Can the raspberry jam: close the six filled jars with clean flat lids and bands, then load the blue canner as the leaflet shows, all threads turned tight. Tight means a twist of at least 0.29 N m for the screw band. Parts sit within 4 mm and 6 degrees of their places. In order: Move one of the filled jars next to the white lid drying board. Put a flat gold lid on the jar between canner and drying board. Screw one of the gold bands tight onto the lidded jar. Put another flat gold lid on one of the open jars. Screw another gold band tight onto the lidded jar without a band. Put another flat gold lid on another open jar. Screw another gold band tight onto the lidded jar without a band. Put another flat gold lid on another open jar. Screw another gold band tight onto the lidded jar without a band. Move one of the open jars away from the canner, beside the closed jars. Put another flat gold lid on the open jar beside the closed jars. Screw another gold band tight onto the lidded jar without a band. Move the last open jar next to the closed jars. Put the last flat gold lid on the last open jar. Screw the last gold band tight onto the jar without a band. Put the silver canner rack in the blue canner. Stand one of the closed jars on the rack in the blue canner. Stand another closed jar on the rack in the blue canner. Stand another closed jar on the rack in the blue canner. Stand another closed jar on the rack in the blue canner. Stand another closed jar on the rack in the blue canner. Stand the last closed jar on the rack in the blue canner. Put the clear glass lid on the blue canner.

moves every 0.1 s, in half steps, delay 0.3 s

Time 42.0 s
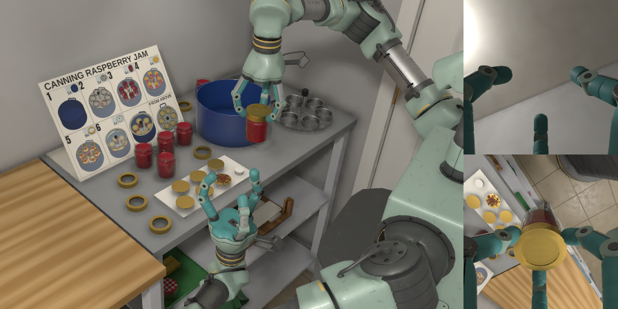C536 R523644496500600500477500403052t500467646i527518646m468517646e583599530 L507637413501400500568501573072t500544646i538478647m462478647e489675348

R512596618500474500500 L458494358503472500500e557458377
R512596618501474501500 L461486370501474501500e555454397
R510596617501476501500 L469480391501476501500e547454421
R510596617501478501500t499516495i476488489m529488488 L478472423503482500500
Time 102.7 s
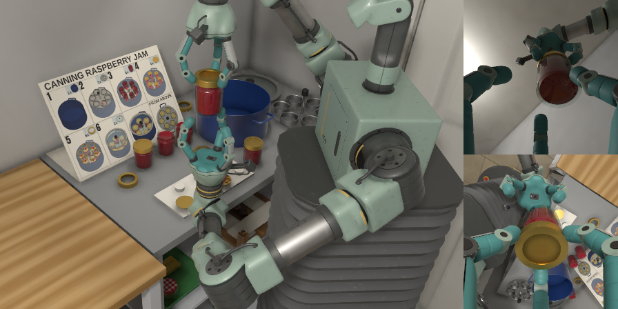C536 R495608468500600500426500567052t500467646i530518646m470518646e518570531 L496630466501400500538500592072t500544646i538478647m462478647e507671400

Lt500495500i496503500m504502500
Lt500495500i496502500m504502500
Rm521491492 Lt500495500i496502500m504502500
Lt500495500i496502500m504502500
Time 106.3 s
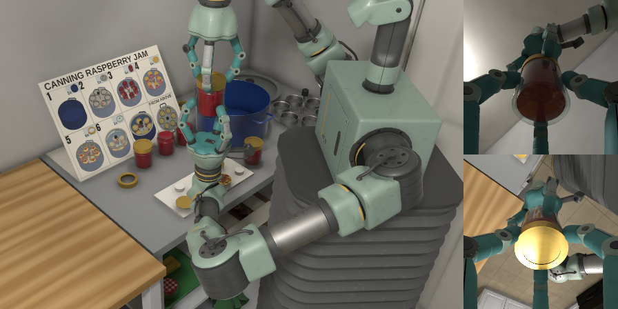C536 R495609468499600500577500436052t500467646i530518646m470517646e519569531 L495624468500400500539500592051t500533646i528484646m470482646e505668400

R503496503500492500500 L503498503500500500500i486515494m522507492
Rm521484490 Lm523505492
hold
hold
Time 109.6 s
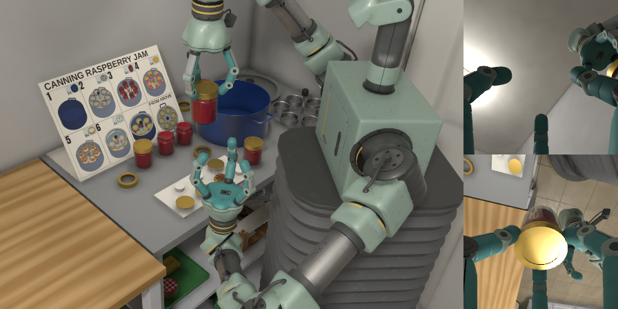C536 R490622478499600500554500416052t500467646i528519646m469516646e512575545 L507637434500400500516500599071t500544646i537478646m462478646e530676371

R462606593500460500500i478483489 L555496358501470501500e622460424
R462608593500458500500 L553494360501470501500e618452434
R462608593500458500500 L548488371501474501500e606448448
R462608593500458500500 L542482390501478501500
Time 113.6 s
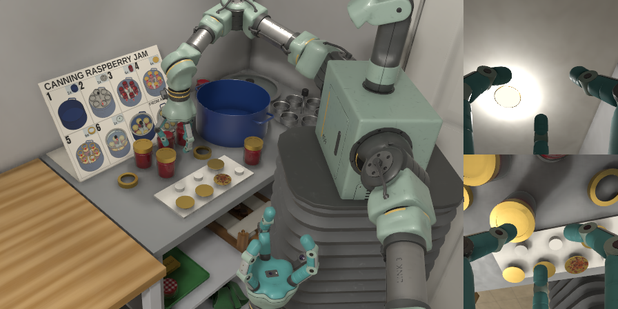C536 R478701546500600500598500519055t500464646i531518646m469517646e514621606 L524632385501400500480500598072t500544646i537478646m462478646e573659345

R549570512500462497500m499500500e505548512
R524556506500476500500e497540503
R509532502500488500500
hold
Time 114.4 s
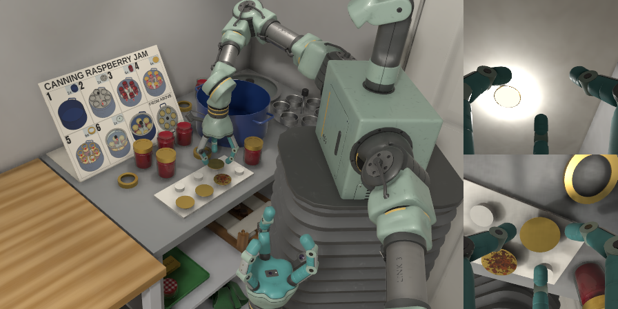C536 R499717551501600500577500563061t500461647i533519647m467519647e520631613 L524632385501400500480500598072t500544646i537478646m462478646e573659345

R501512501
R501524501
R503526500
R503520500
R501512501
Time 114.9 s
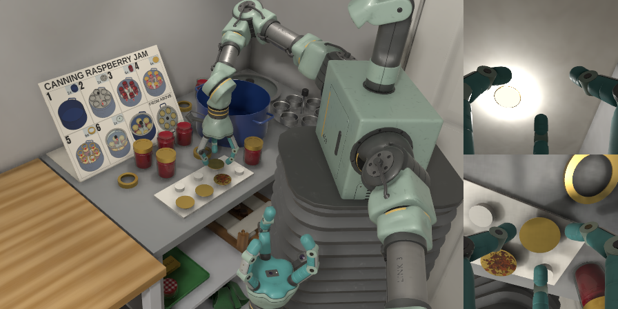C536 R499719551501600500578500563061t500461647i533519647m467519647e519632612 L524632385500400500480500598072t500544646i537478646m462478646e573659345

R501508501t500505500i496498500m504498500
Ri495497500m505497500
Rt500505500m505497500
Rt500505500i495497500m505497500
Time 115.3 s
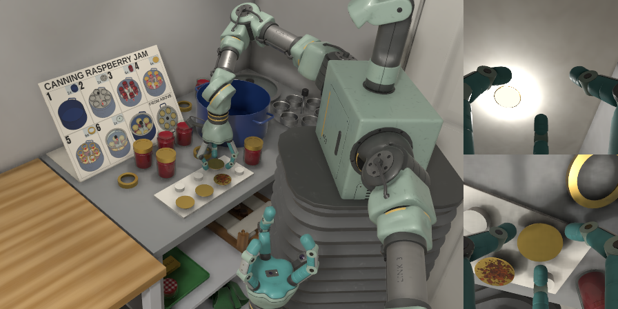C536 R499723551501600500578500563061t500462647i533519647m467519647e518634612 L524632385500400500480500598072t500544646i537478646m462478646e573659345

Rt500506500i495497500m502499500
Rt500502499i498499499m502499499
R501496501t500501499
R501484501
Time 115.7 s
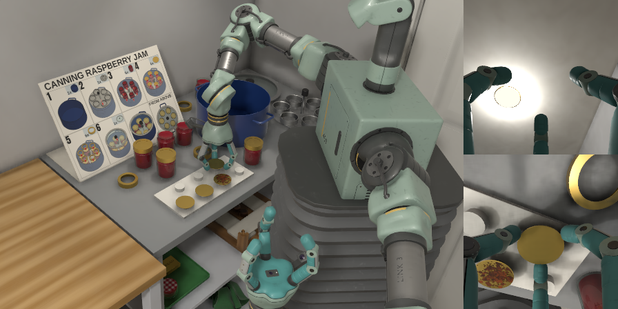C536 R499723551501600500578500563050t500468647i528517647m471517647e518634612 L524632385501400500480500598072t500544646i537478646m462478646e573659345

R499466501
R485444508
R466428517500498500500
R438414530500496500500
R417408541500492500500
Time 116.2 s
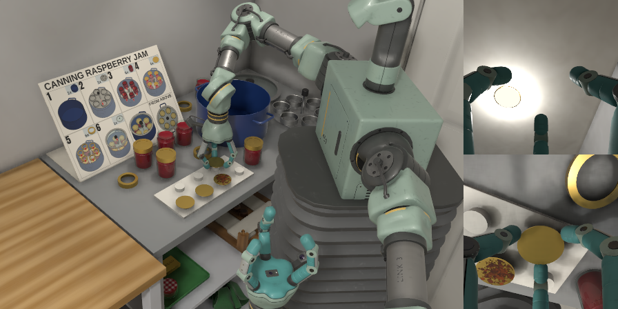C536 R498720552501600500578500563050t500467647i529517647m472517647e520632613 L524632385500400500480500598072t500544646i537478646m462478646e573659345

R401406548500492500500
R394410552500492500500e495452485
R391418553501492501500e485454475
R395428551501492501500
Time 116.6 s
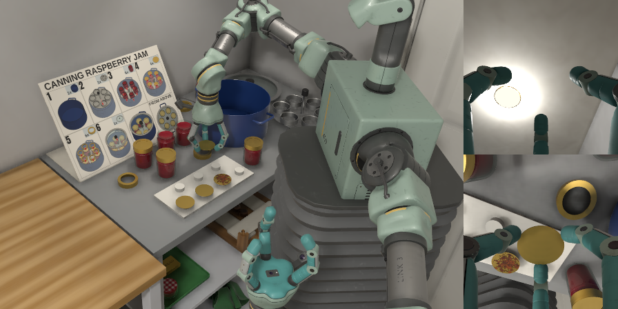C536 R487705557501600500576500565050t500467647i529517647m472517647e523624614 L524632385501400500480500598072t500544646i537478646m462478646e573659345

R412446541
R432464533
R456486522501498501500
R474500514
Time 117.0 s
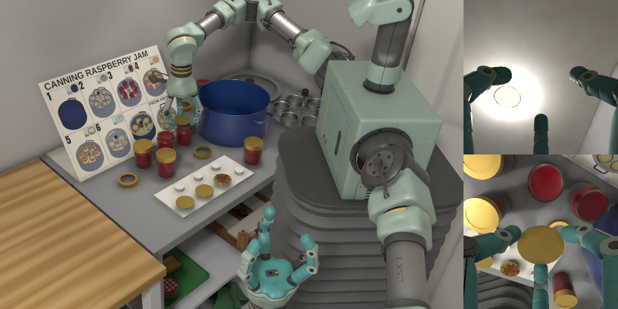C536 R469692565501600500573500569050t500467647i529517647m472517647e521618611 L524632385500400500480500598072t500544646i537478646m462478646e573659345

R489504509
hold
hold
hold
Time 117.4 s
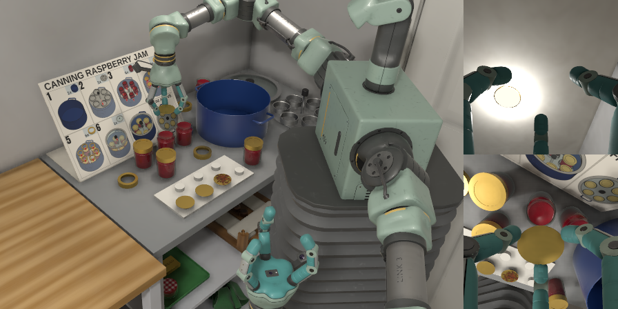C536 R459688570500600500572500570050t500467647i529517647m472517647e518616607 L524632385500400500480500598072t500544646i537478646m462478646e573659345

hold
hold
R501498499
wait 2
R501498499
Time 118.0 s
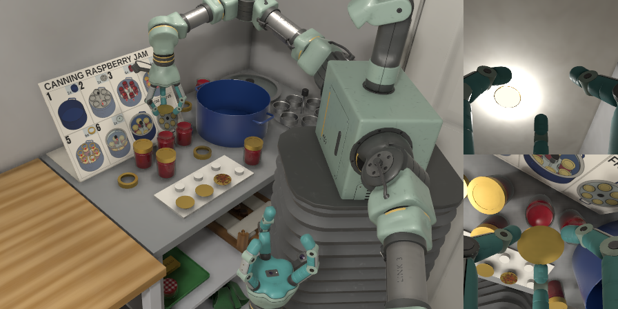C536 R458689571500600500572500570050t500467647i529517647m472517647e517616607 L524632385500400500480500598072t500544646i537478646m462478646e573659345

hold
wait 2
R503508500
R503522500
R501546501
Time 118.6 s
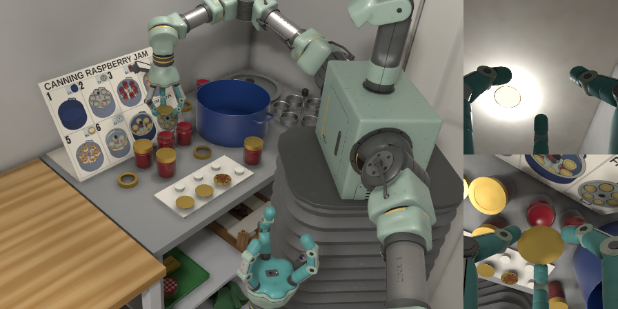C536 R458689570500600500572500570050t500467647i529517647m472517647e517616607 L524632385501400500480500598072t500544646i537478646m462478646e573659345

R501564501
R501572501
R503566500
R503552500
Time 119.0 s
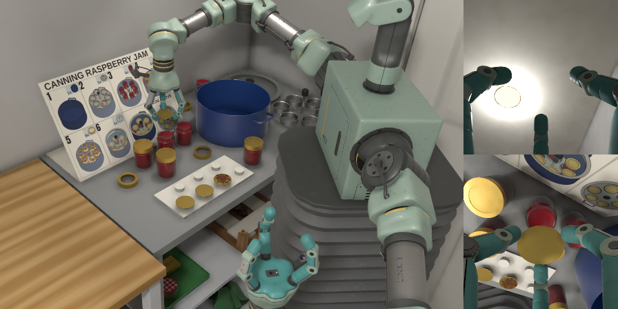C536 R458696570500600500572500570050t500467647i529517647m472517647e516620607 L524632385501400500480500598072t500544646i537478646m462478646e573659345

R503536500499500501500
R501522501
R501514501
R501510501
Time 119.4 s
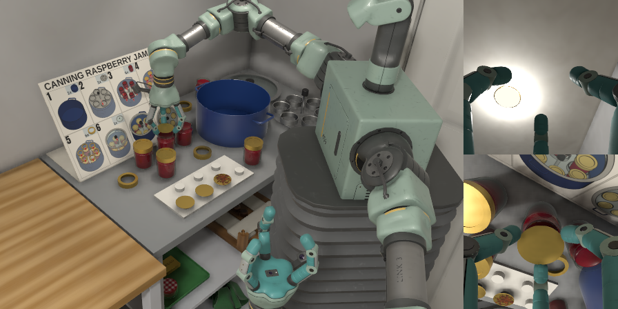C536 R458706570500600500572500570050t500467647i529517647m472517647e514624607 L524632385500400500480500598072t500544646i537478646m462478646e573659345

R503506500i499499500
Rt500501500m501500500
Rt500499500i501500500m499500500
Rt500497500i502501500m498501500
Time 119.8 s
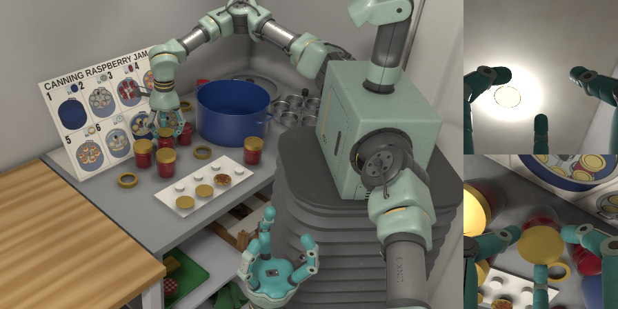C536 R458709570500600500572500570050t500467647i529517647m471517647e514627607 L524632385501400500480500598072t500544646i537478646m462478646e573659345

Rt500496500i503502500m497502500
Rt500495500i504502500m496502500
Rt500497500
hold
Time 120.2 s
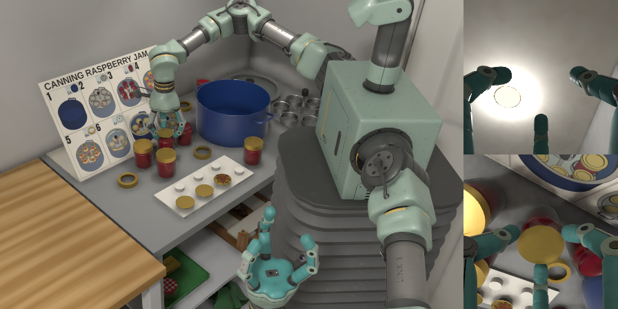C536 R458709570500600500572500570055t500464647i531518647m470518647e514627607 L524632385500400500480500598072t500544646i537478646m462478646e573659345

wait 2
R501482501t500497500i503502500m497502500
R500468497500496500500
R490452481500488500500
R478446459500474500500
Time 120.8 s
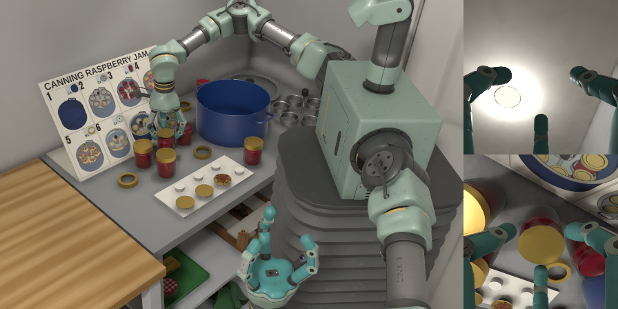C536 R458709570500600500572500570061t500461647i533519647m467519647e514627607 L524632385501400500480500598072t500544646i537478646m462478646e573659345

R458448424500454500500
R441458396500432500500
R430476375500416500500
R428498368500410500500
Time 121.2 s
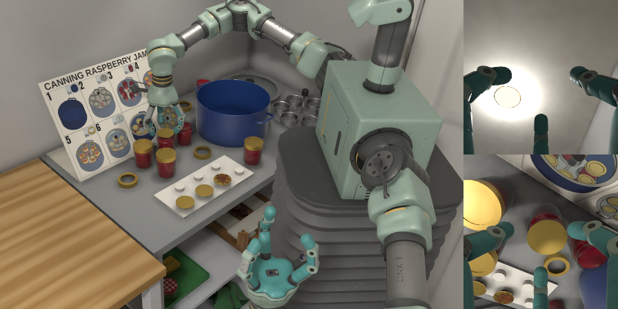C536 R455702566500600500564500577067t500459647i536521647m464521647e510622602 L524632385501400500480500598072t500544646i537478646m462478646e573659345

R433528378500414500500
R443554395500424500500
R462578428499440501500
R479590460499458501500
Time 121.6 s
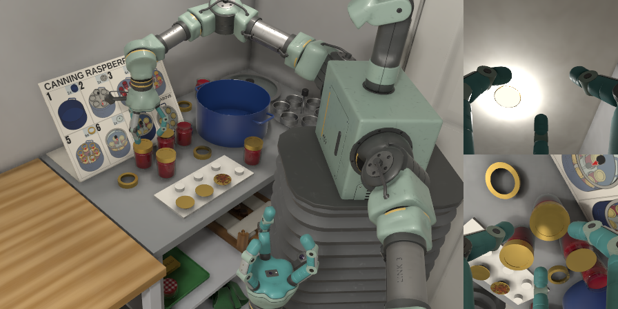C536 R442699544501600500518500598067t500459647i536521647m464521647e496622581 L524632385500400500480500598072t500544646i537478646m462478646e573659345

R492584485499478501500
R499566499
R501538501
hold
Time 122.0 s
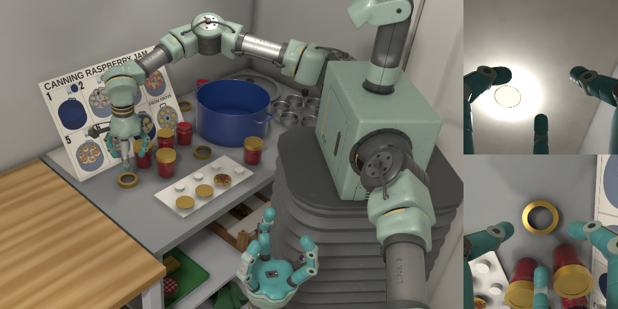C536 R435713531501600500483500599067t500459647i536521647m464521647e490632569 L524632384500400500480500598072t500544646i537478646m462478646e573659345

hold
hold
hold
hold
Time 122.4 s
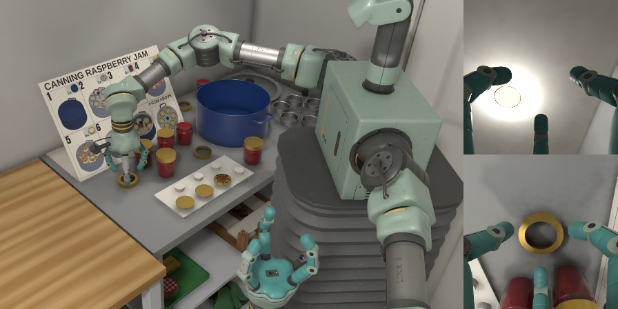C536 R435720531501600500481500598067t500459647i536521647m464521647e489636568 L524632385501400500480500598072t500544646i537478646m462478646e573659345

hold
hold
R502496504
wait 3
R503514503
R504530504
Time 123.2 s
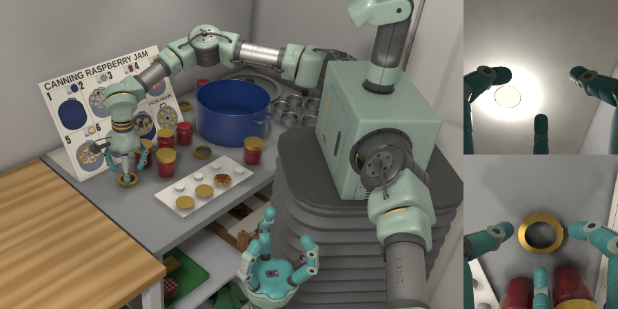C536 R435720531501600500481500598067t500459647i536521647m464521647e489636569 L524632385501400500480500598072t500544646i537478646m462478646e573659345

R504534504
R503526503
R501516501
R503510500t500501500i499499500m501499500
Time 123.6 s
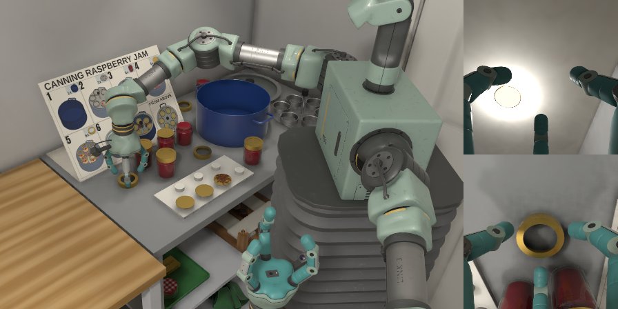C536 R435723531501600500481500598067t500459647i536521647m464521647e489637568 L524632385501400500480500598072t500544646i537478646m462478646e573659345

R504506501t500505499i494497499m506497499
R503502503500498500500t500504500i497498500m503498500
R503500503t500505500i496497500m504497500
R503498503500500500500t500504500i496498500m504498500
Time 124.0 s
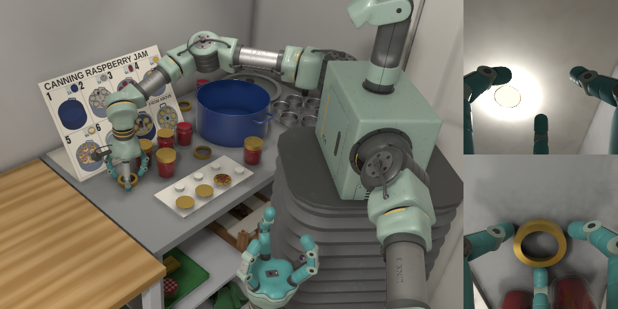C536 R435726531501600500482500598066t500459647i536521647m465520647e489640568 L524632385501400500480500598072t500544646i537478646m462478646e573659345

Rt500505500i496498500m504498500
Rt500501500i499500500m501500500
Rt500507498i491495497m509495497
R503496503t500513496i483490494m517490494
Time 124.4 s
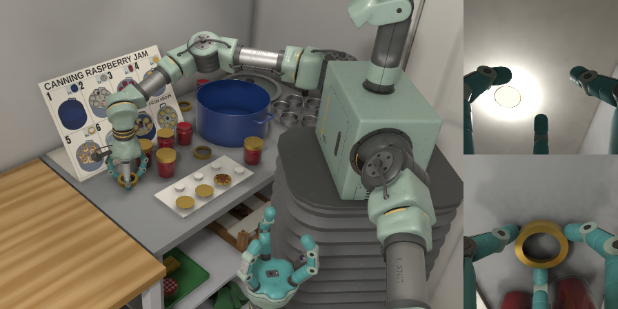C536 R435726531500600500481500598055t500465647i532519647m469518647e489640568 L524632385500400500480500598072t500544646i537478646m462478646e573659345

R503480503t500518494i477487491m522487491
R501458501i478487492
R503426503499494501500
R506400508499486501500i479487492
R517386526500466500500
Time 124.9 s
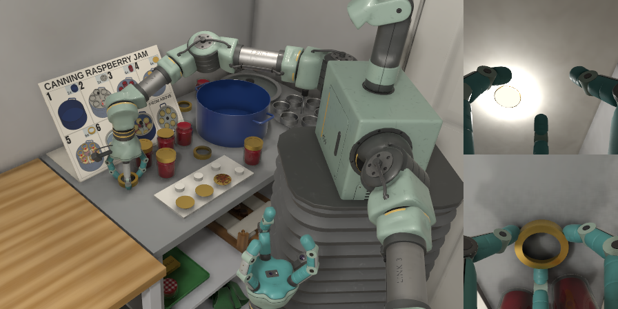C536 R435725531501600500481500598052t500466646i530518646m471516646e489638568 L524632385500400500480500598072t500544646i537478646m462478646e573659345

R529386548500448500500e526418545
R547402577501430499500
R558420598499420499500
R567444614500414497500
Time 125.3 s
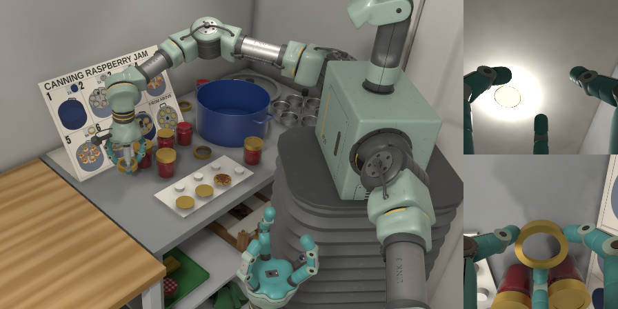C536 R436708533500600500468500595052t500466646i530518646m471516646e493625575 L524632384501400500480500598072t500544646i537478646m462478646e573659345

R569460618499414499500
R568476615500424500500
R563486603500436500500
R551492581501456499500e553514564
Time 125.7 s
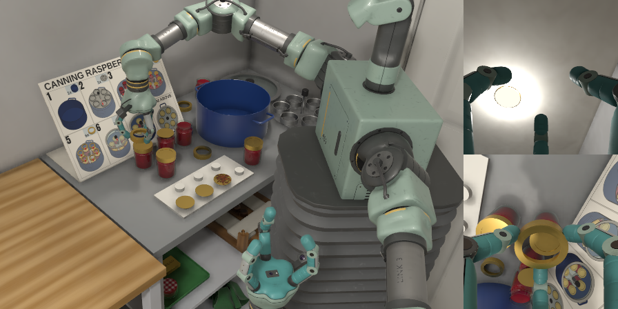C536 R447694551500600500427500568052t500466646i530518646m471516646e504616593 L524632385501400500480500598072t500544646i537478646m462478646e573659345

R534494558501472499500
R519496530
R508498512
hold
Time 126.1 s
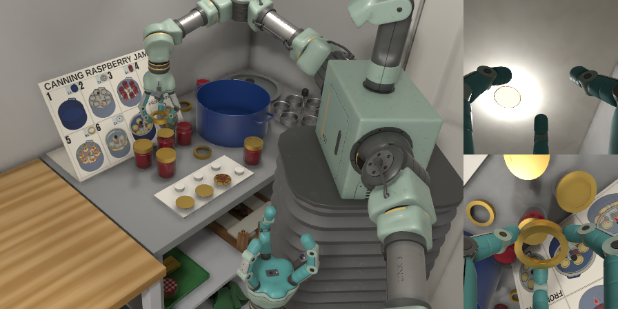C536 R457692568500600499407500537052t500466646i530518646m471516646e516617606 L524632385501400500480500598072t500544646i537478646m462478646e573659345

hold
hold
hold
hold
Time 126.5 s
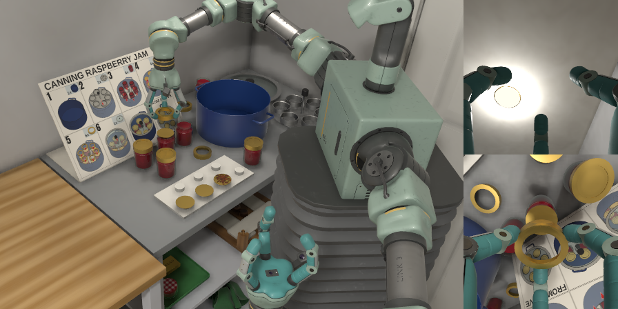C536 R458692571500600500406500534052t500466646i530518646m471516646e517617607 L524632385500400500480500598072t500544646i537478646m462478646e573659345

R503496500
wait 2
R503510500i480486492
R503524500
R501548499
R501564499
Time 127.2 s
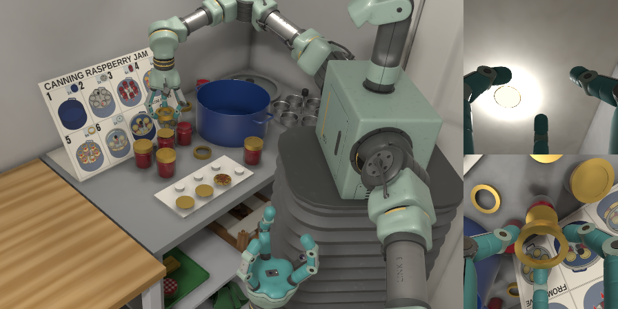C536 R458692571500600500406500534052t500466646i530518646m471516646e517617607 L524632385500400500480500598072t500544646i537478646m462478646e573659345

R501564499
R501550501
R501532501
R503522500
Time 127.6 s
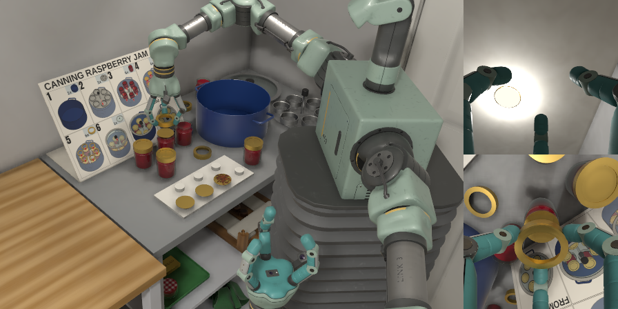C536 R458699570500600500406500534052t500466646i531517646m471516646e515621607 L524632385501400500480500598072t500544646i537478646m462478646e573659345

R503514500
R503508500
R501504501
hold
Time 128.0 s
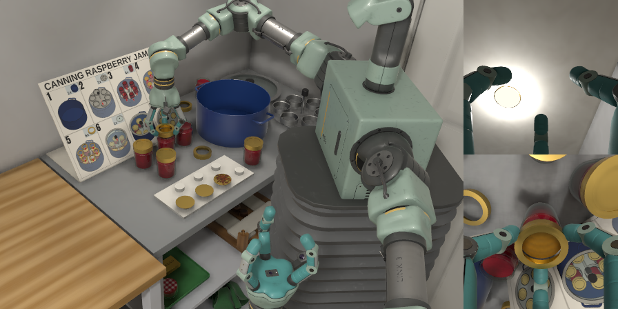C536 R458707570500600500406500534052t500466646i531517646m471516646e514625607 L524632385501400500480500598072t500544646i537478646m462478646e573659345

hold
R501500501500512500500
R501502501500534500500
R503502500500560500500
R504504501500584500500
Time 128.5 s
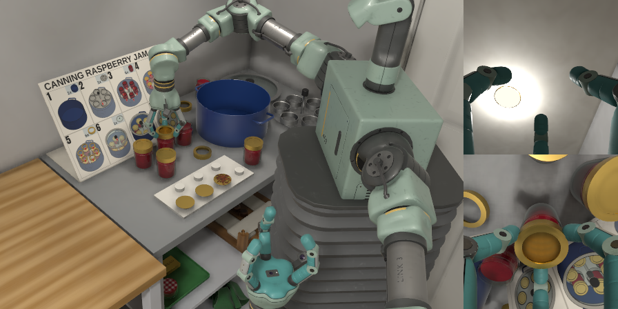C536 R458709570500600500406500534052t500466646i531517646m472516646e514625607 L524632385501400500480500598072t500544646i537478646m462478646e573659345

R504504501500598500500
R503504503500604500500
R503504503500606500500t500518494i478488492m519487492
R503506503500606500500
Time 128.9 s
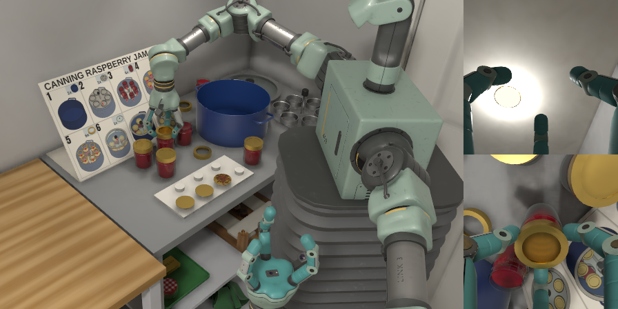C536 R458709570500600500421500561052t500466646i531517646m472517646e514626607 L524632385501400500480500598072t500544646i537478646m462478646e573659345

R503504503500606500500
R503504503501606499500
R503506503501608499500
R503506503500608500500
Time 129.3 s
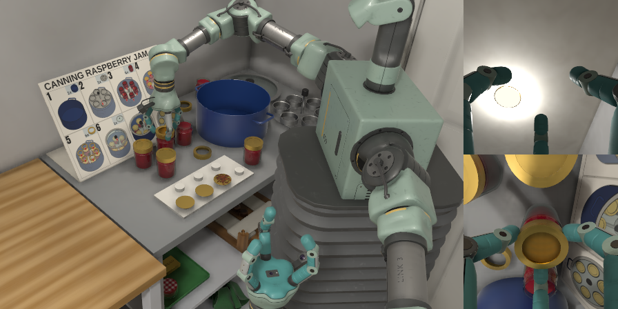C536 R458709570500600499482501598052t500466646i531517646m472516646e514629608 L524632385501400500480500598072t500544646i537478646m462478646e573659345

R504504504500606500500
R504504504500606500500
R504506504501606499500
R503506503501608499500
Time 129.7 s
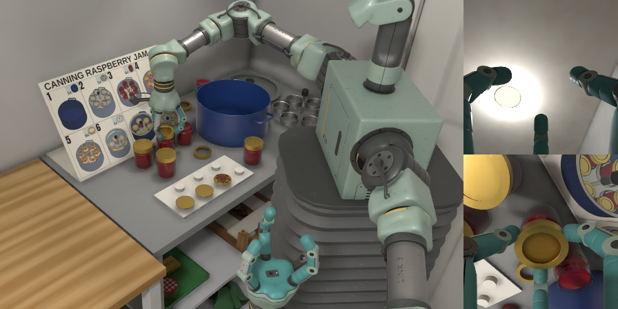C536 R458709570500600499546501589052t500466646i531517646m472516646e515631608 L524632385501400500480500598072t500544646i537478646m462478646e573659345

R504504504501608499500
R504504504500606500500
R504504504500606500500
R506506503499606499500
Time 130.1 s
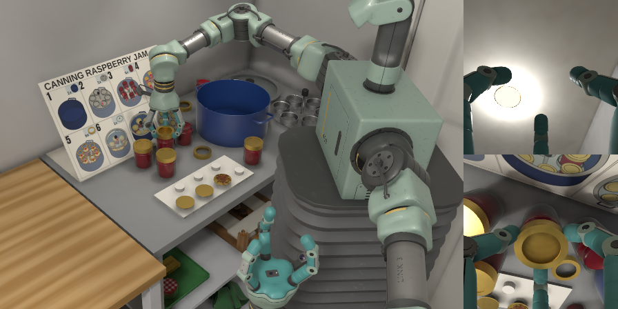C536 R458709570500600500591500543052t500466646i531517646m472516646e515633609 L524632385501400500480500598072t500544646i537478646m462478646e573659345

R506506503499608499500
R506504503500608497500
R504504501500606497500
R504504501501606499500
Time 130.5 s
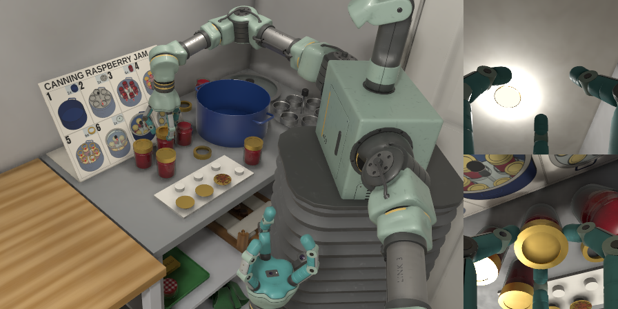C536 R458709570499600500599501487052t500466646i531517646m472516646e515635609 L524632385501400500480500598072t500544646i537478646m462478646e573659345

R504506501500606500500
R504506501500606500500
R504504501499606499500
R504504501499606499500
